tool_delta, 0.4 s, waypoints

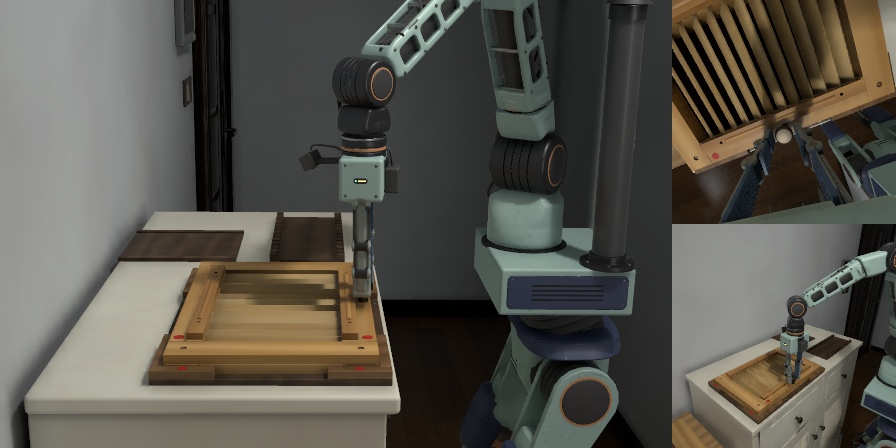R 43 416 1305, 1 100 1, 11 -1 99, 35. Base. Camera 480, 0 25 97, 100 -1 0

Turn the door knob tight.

R501500500500500400500 B500500500
